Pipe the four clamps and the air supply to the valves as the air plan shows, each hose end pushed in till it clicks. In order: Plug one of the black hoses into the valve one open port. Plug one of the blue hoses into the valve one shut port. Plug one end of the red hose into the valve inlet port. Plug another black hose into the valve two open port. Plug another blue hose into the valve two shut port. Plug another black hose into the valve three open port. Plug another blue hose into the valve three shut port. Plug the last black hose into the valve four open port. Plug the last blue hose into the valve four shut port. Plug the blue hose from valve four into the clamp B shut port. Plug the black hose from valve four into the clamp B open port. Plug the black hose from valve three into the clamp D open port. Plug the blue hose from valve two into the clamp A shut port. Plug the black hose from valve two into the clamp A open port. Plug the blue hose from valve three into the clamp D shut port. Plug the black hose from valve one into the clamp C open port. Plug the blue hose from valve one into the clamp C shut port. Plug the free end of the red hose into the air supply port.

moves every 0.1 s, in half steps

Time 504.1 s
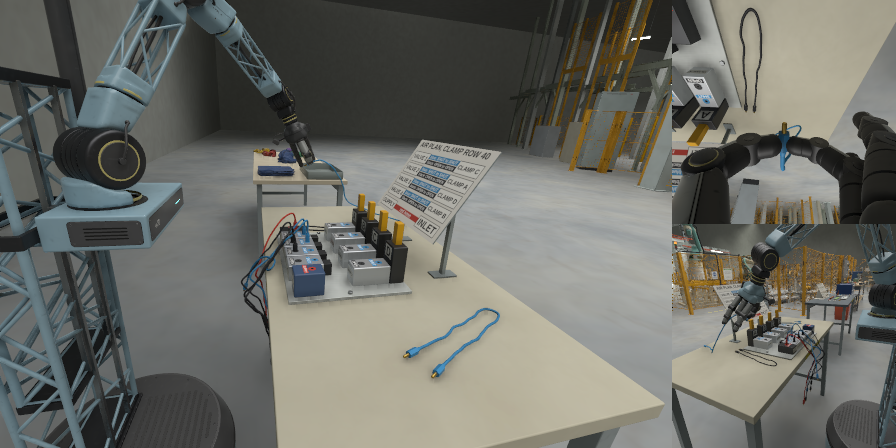C519 R470548579542590511476499597004t500485658i530595676m500513660r470595676e390422490

R411594480497500514500
R411594480497500514500
R410594478497500514500
R410592478497500514500
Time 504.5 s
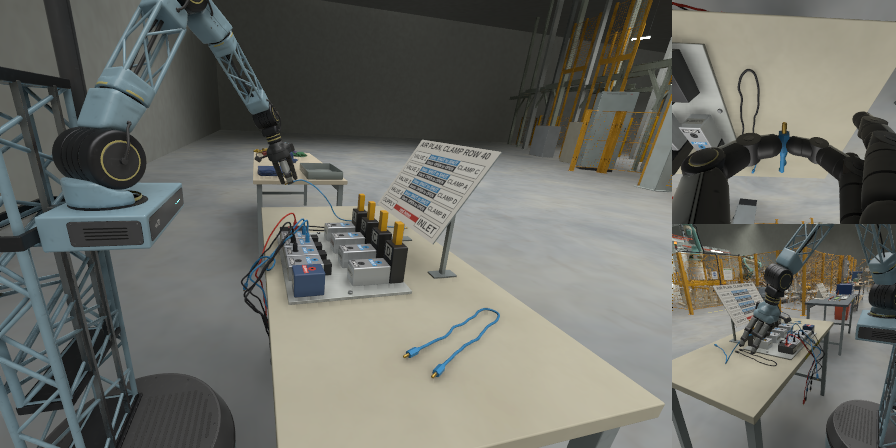C519 R451569574533594509477499597004t500485658i530595676m500513660r470595676e388424494

R410592478497500514500
R410588478497500512500
R412580478497500510500
R413572480499500508500
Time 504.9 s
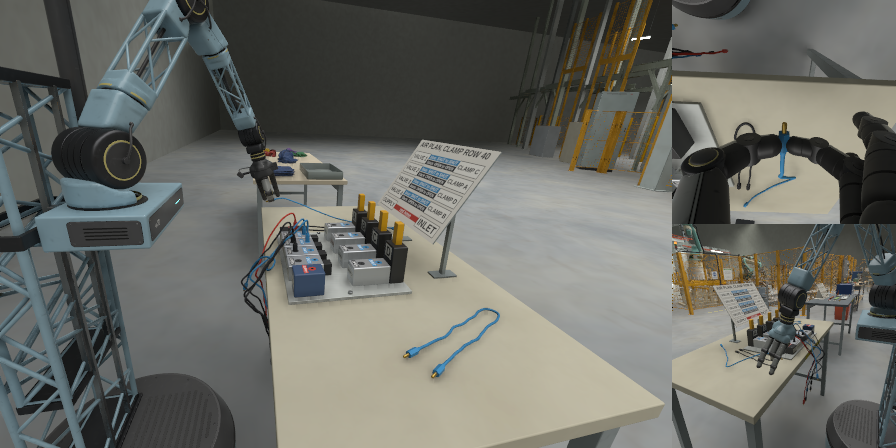C519 R431588570526596506477500597004t500485658i530595676m500513660r470595676e386428501

R416564479498500506500
R417558479
R421550481500500502500
R427546481
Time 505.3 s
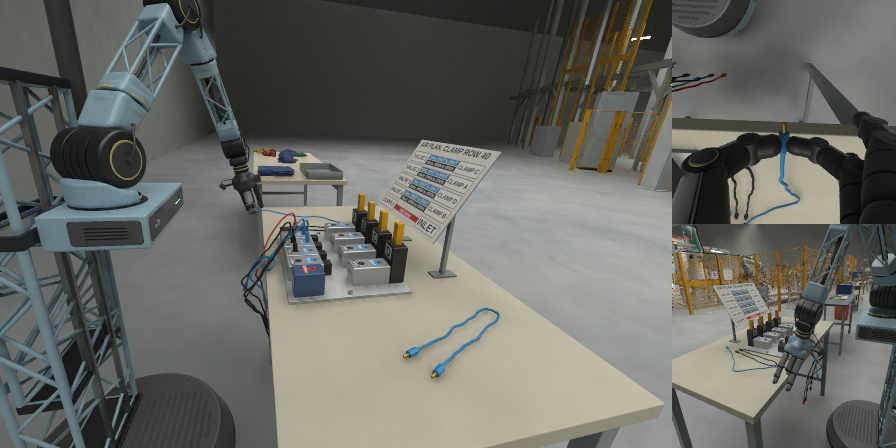C519 R414600566524597506477500597004t500485658i530595676m500513660r470595676e377432509

R439544484
R449544485
R459542491
R469538492
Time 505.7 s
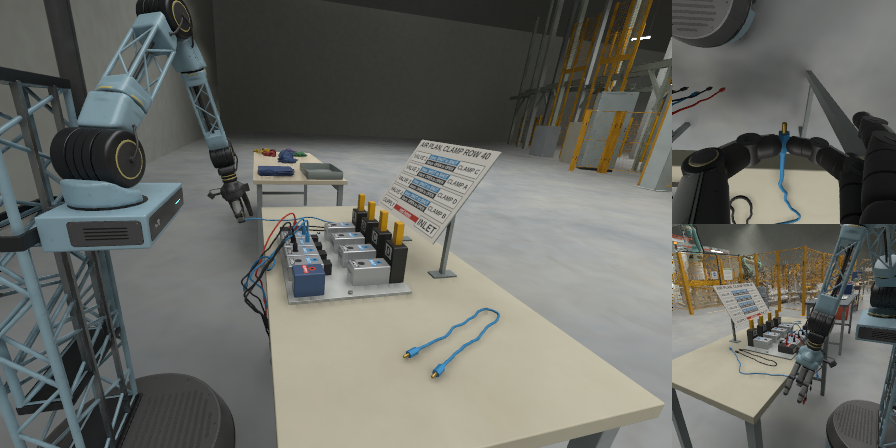C519 R403610563524597506477500597004t500485658i530595676m500513660r470595676e367436515

R480532493
R488524497
R492516497
R494510498
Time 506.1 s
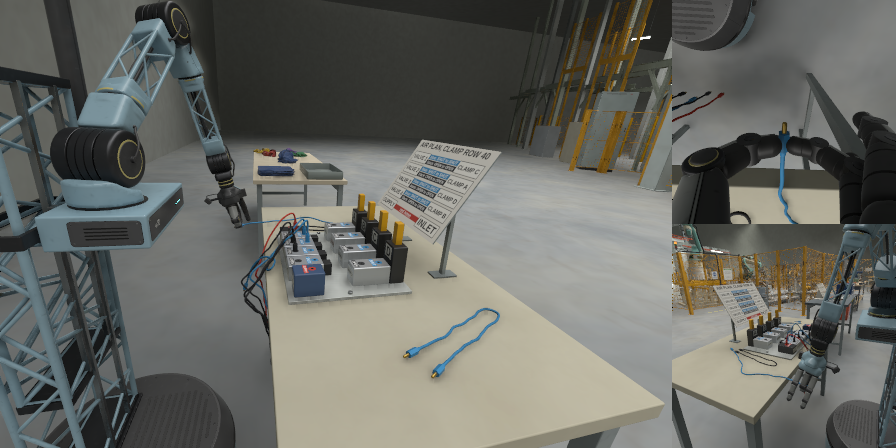C519 R401614563524597506477500597004t500485658i530595676m500513660r470595676e363440520

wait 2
R500500500
hold
Rt500515490m500473481
Rt500510499i500505498m500483492r500505498
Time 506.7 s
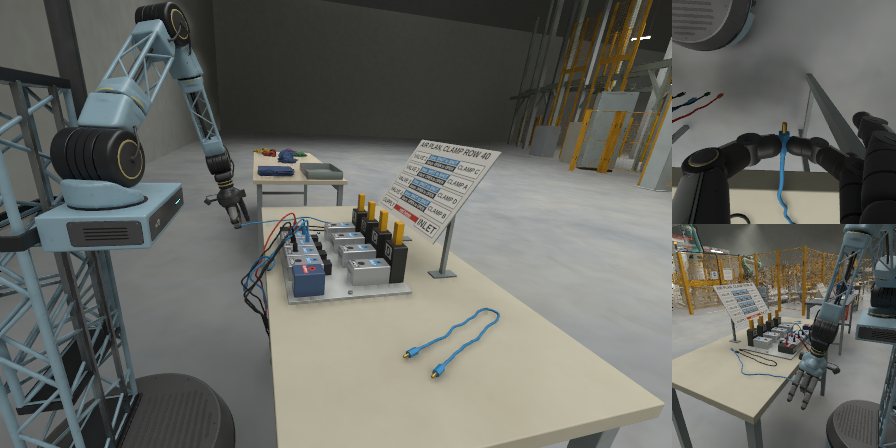C519 R400615563524597506477500597004t500485658i530595676m500513661r470595676e363441520

Rt500485517i500515492m500508515r500515492
Rt500445523i500519489m500552522r500517490
Rt500431516i500518488m500570516r500516490
Rt500442503i500515489m500558503r500516489
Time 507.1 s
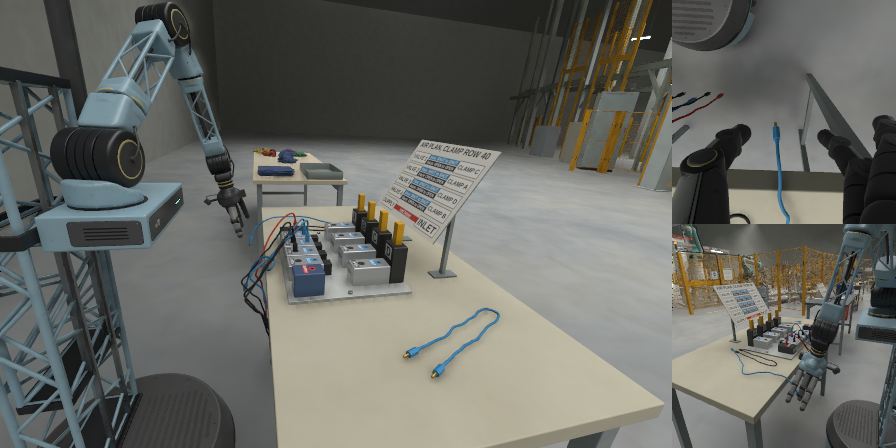C519 R400615563524597506477500597112t500432683i530615664m500568684r470614665e363441520

Rt500468495i500512491m500529496r500513490
Rt500484494m500516495
Rt500491496m500509497
Rt500495498
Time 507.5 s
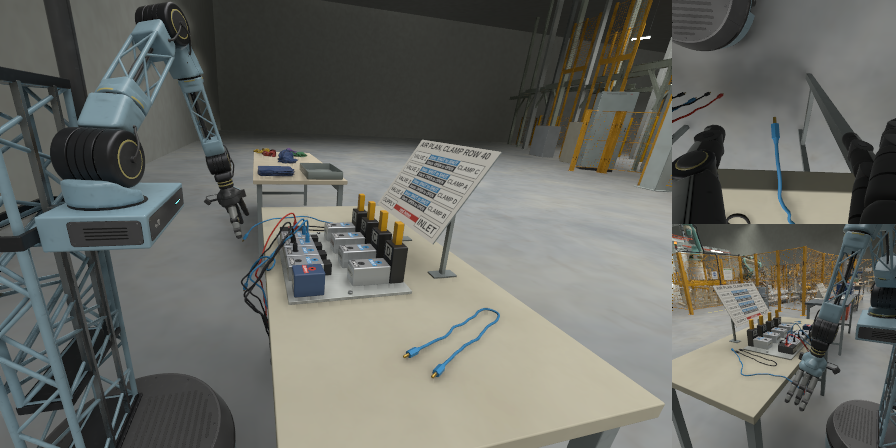C519 R400615563524597506477500597152t500409677i530623658m500590678r470624657e363441520

hold
hold
Ri500502498
hold
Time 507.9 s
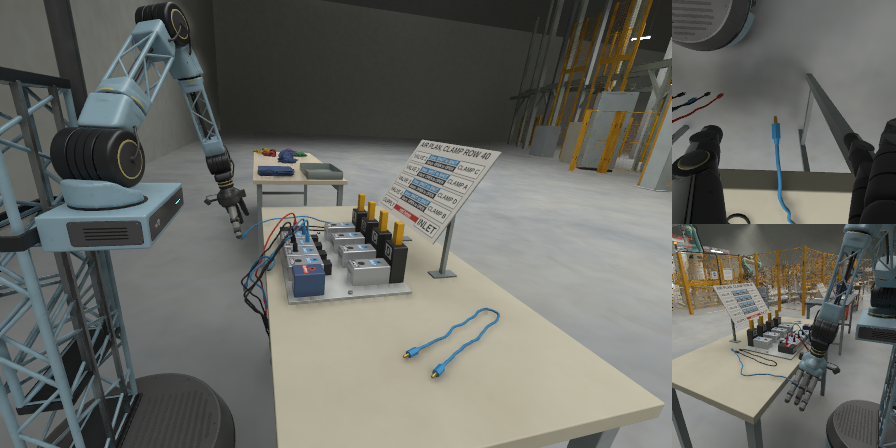C519 R400615563524597506477500597152t500407676i530623658m500590678r470625657e363441520

hold
hold
hold
hold
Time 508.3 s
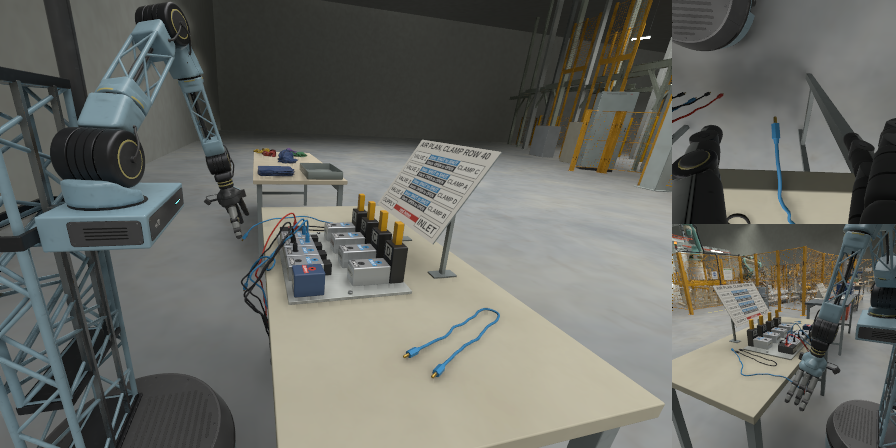C519 R400615563524597506477500597152t500407676i530623659m500590678r470625657e363441520

hold
hold
hold
hold
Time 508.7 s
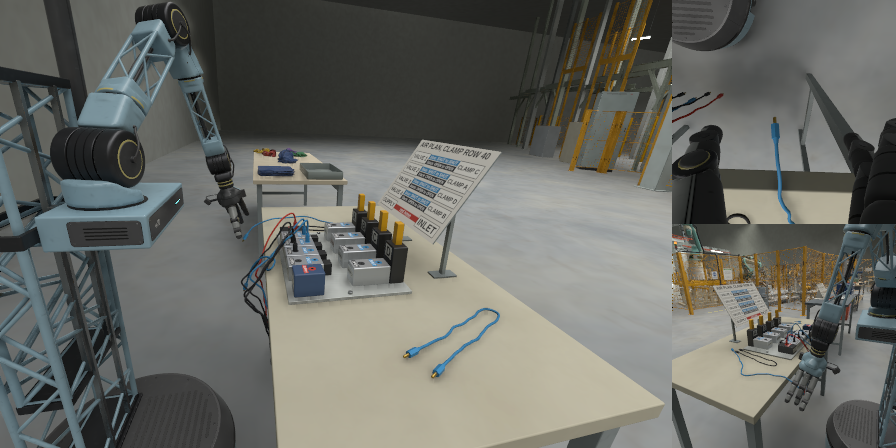C519 R400615563524597506477500597152t500407676i530623659m500590678r470625657e363441520

hold
hold
hold
hold
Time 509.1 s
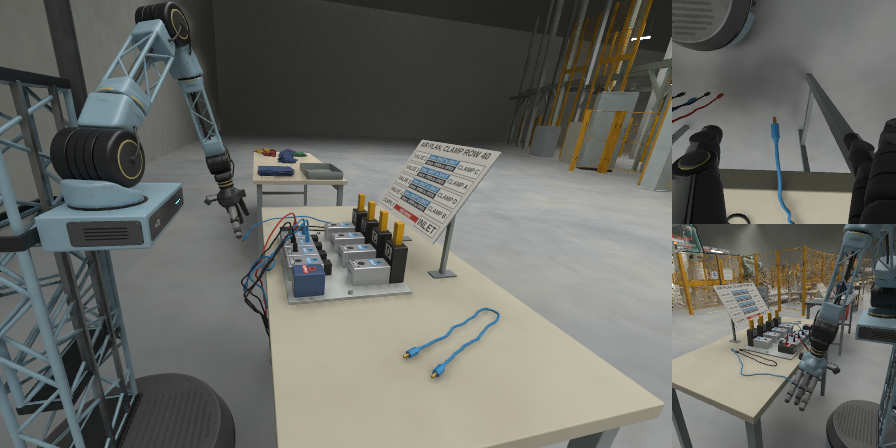C519 R400615563524597506477500597152t500407676i530623659m500590678r470625657e363441520

hold
hold
hold
hold
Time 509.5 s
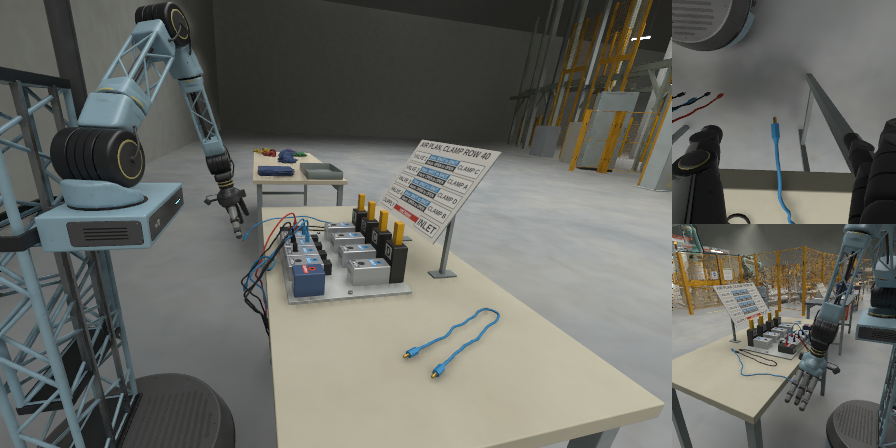C519 R400615563524597506477500597152t500407676i530623659m500590678r470625657e363441520

R502500498500498504500t500502500i500502498m500498500
R504502498499494508500t500506500m500494500
R506504498499492510500t500509500m500491500
R506504498501488510500t500510500m500490500
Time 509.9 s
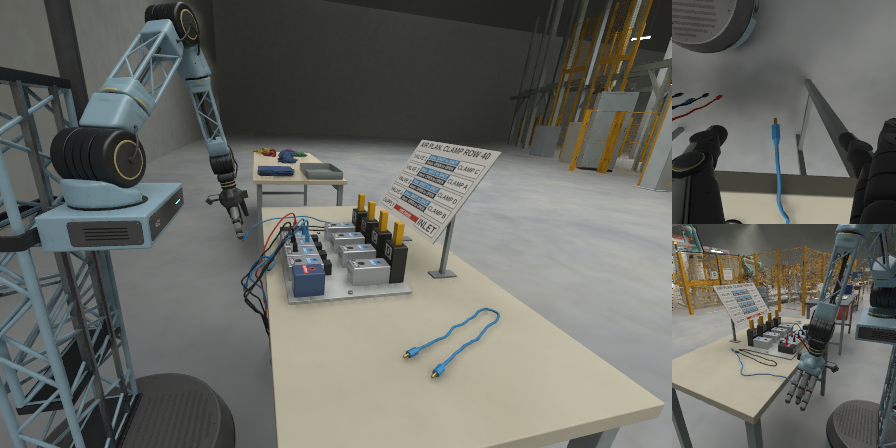C519 R401615562519598506473499596147t500413677i530622659m500584678r470625657e371440519

R506504498501486510500t500510499m500490499
R508504495501486508500t500508499m500490499
R510506495499486508500t500507500m500490500
R508506495499486510500t500506500m500490500
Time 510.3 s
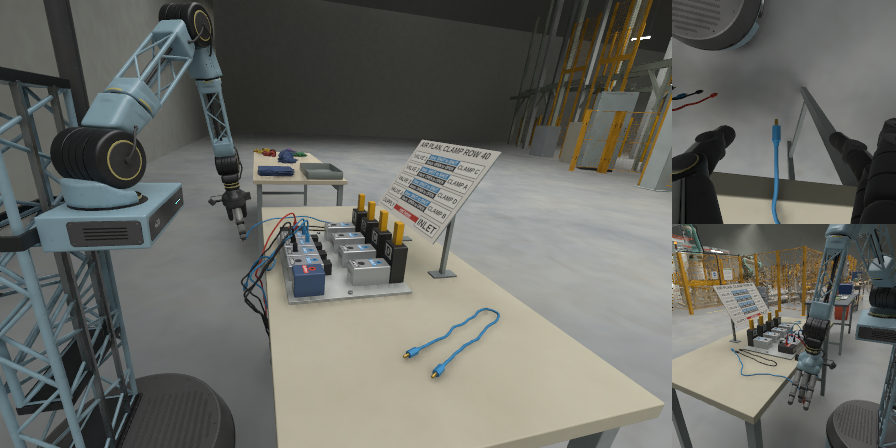C519 R402617562513599508463498593123t500424676i530622659m500571678r470625657e382440517

R510504497497488512500t500507500m500489501
R510504497497486512500t500507499m500489500
R508506497497486514500t500508499m500489500e583512481
R508506495497486516500t500508500m500489500e589516478
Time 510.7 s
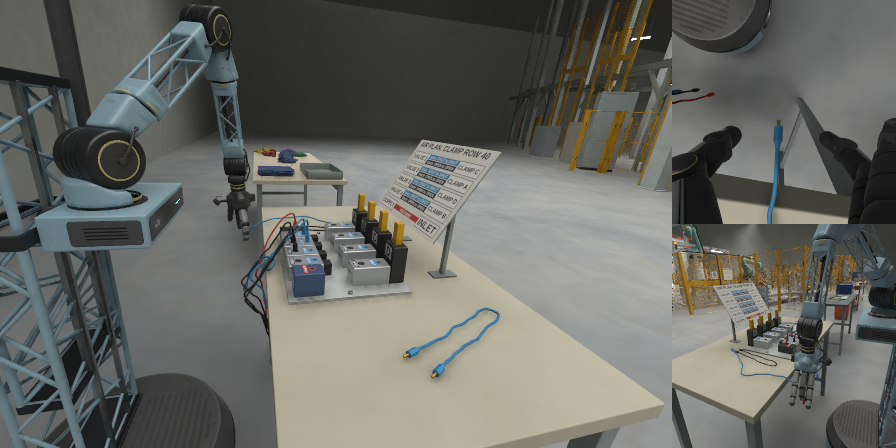C519 R404618561502600506453496588099t500433676i530622659m500556678r470625657e398442514

R510506497497486518500t500508500m500489500e596520472
R510506497499484520500t500509500m500489500e598524468
R508506495501484522500t500509500m500489500e598526464
R510506495506486524500t500510500m500488500e600530460
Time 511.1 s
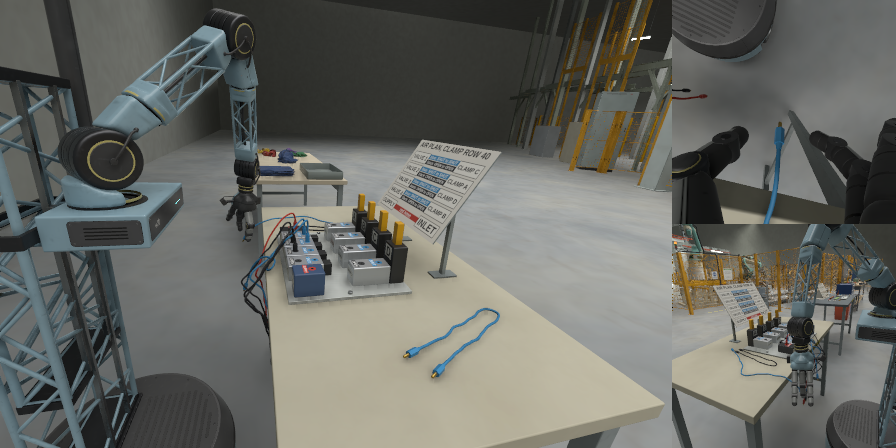C519 R405619560488599505443489582076t500443676i530622659m500542678r470625657e417446508

R510506495507488522500t500509500m500488500
R510508495511490519500t500509500m500488500
R506506498513494515500t500510500m500488500
R506504500513498511500t500511500m500495500
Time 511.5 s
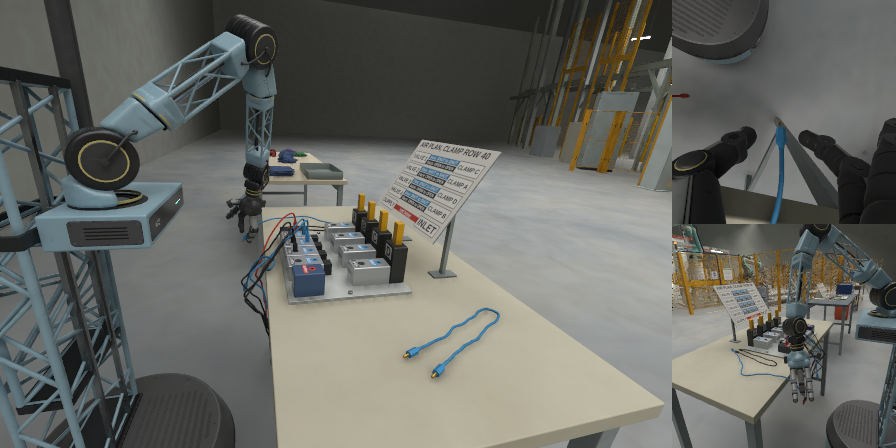C519 R407620560476596511440476576051t500454676i530622659m500528678r470625657e435452499

R504504502508500505500t500512500m500495500
Rt500512500m500496500
R502502502t500512500
R502502502t500512500
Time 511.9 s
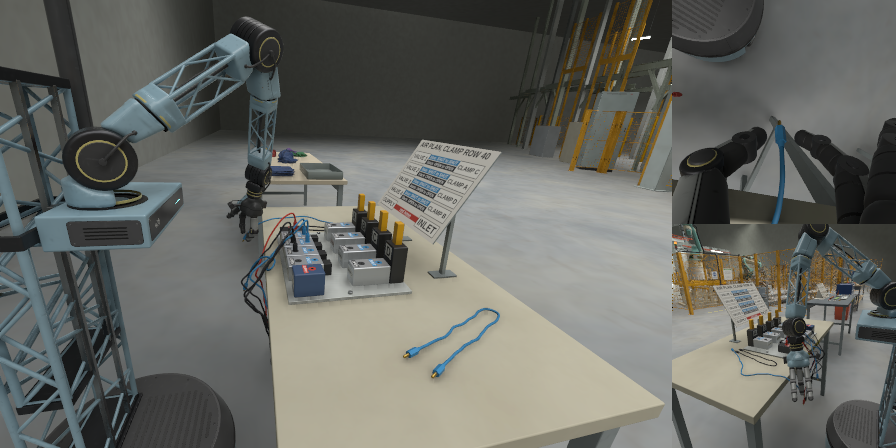C519 R408621561474596514441473576033t500467676i530622659m500524678r470625657e439454496

R504504504t500507498i500501499m500488496r500499501
R504504504t500501500i500503497m500500499r500500499
Rt500502500i500503497m500503501
R502502502t500502501i500504496m500506502r500501499
